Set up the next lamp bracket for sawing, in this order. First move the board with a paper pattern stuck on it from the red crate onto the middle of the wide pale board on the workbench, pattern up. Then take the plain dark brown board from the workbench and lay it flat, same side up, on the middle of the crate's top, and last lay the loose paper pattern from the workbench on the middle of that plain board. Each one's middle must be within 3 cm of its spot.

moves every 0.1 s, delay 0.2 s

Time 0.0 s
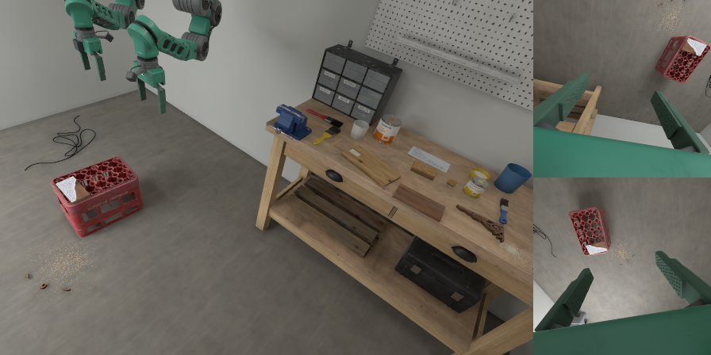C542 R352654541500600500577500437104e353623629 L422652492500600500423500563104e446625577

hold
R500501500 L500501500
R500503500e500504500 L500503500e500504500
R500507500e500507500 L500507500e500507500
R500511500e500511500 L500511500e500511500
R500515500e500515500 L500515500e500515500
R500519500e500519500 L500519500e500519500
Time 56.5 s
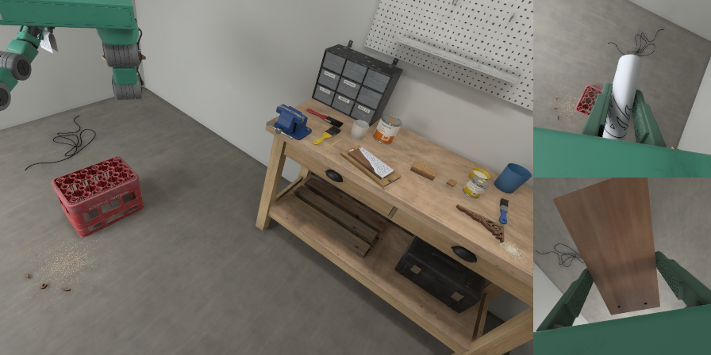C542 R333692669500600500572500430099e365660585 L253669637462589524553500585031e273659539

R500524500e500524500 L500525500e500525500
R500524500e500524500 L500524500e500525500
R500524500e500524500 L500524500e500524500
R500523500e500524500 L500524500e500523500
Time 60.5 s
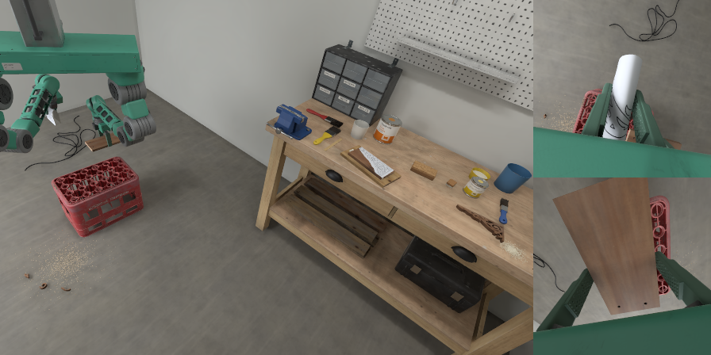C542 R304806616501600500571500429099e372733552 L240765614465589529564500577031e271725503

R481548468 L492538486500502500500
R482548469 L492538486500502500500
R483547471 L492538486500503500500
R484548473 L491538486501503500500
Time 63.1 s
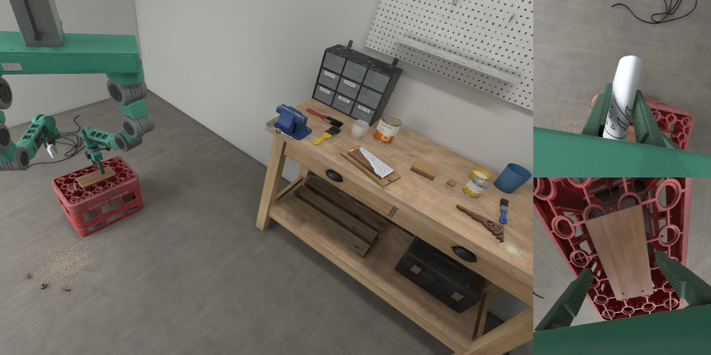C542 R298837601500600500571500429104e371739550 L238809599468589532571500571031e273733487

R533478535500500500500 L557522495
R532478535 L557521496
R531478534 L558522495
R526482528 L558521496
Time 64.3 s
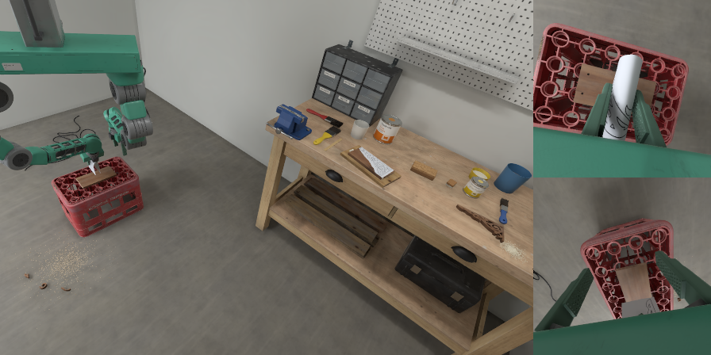C542 R321821626500600500571500429104e375737551 L289828595468589532570500571031e270737497

L500511500
L500521500
L500525499
L500519501501501500540
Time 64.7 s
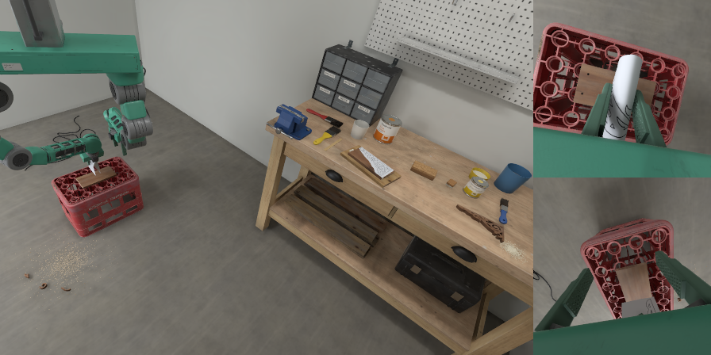C542 R321821626500600500571500429104e375737551 L289830595468589532571500571031e270737498

L500513500500501500540
L500508499500500500540
L500503500500500500540
L500502500500500500540
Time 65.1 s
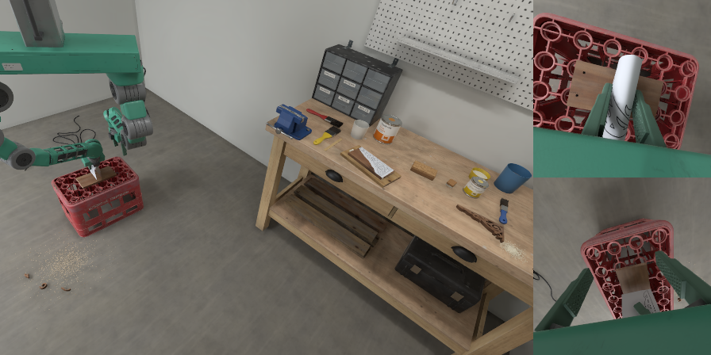C542 R321821626500600500571500429104e375737551 L289837595468589532571500571031e271739499

L501501500500500500540
L501501499500500500540
L501501498500500500540
L501501499500500500540
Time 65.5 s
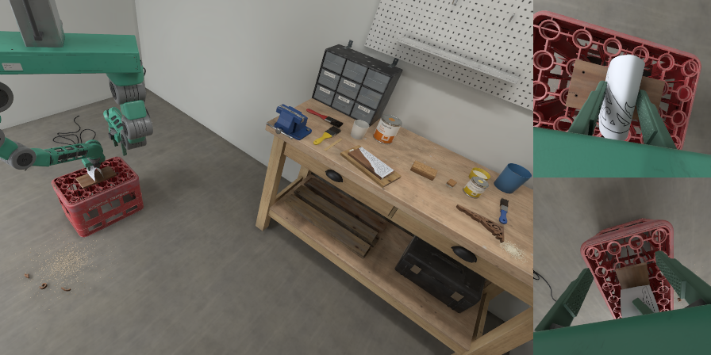C542 R321821626500600500571500429104e375737551 L289838595468589532571500571060e271739500

L501501499500500500535
L501500499
L501498499
L501494499
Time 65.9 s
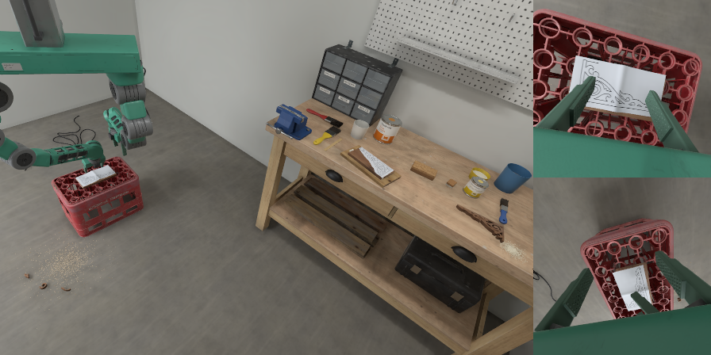C542 R321821626500600500571500429104e375737551 L290839595468589532571500571096e271739500

L501487498
L503479497
L507473494
L511470489
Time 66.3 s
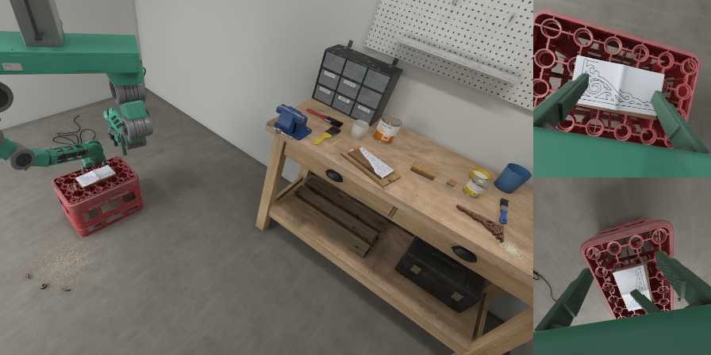C542 R321821626500600500571500429104e375737551 L290834594468589532571500571104e270738498

L518469481
L524469475
L523474475
L517482481
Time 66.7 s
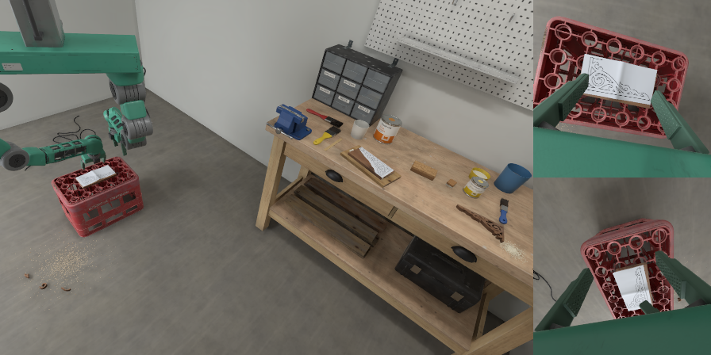C542 R321821626500600500571500429104e375737551 L296823589468589532571500570104e266735493

L510490490
hold
hold
hold
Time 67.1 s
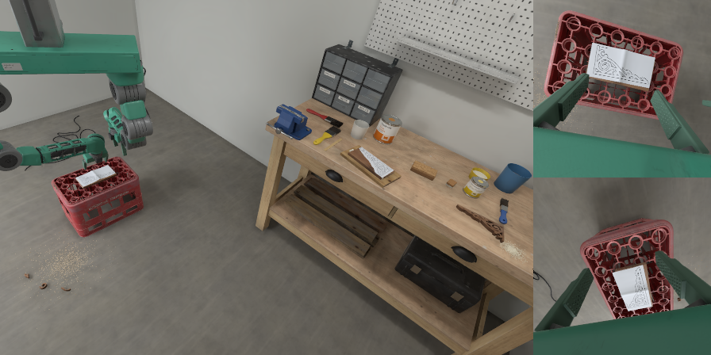C542 R321821626500600500571500429104e375737551 L302816582468589532571500571104e265734492

hold
hold
hold
hold
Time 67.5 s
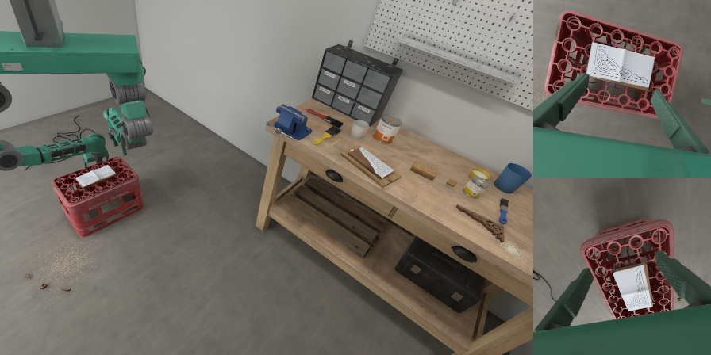C542 R321821626500600500571500429104e375737551 L302816582468589532571500571104e265734492

hold
hold
hold
hold
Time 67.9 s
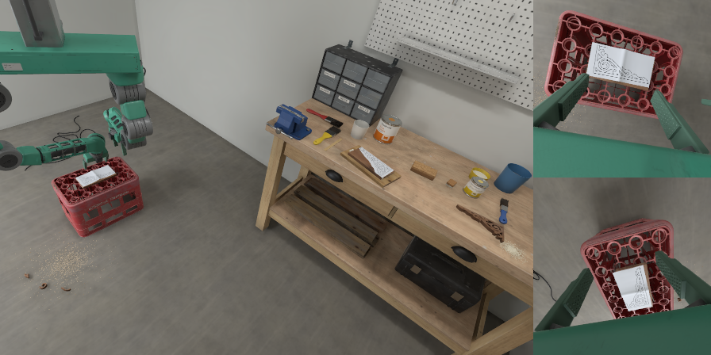C542 R321821626500600500571500429104e375737551 L302816582468589532571500571104e265734492

done
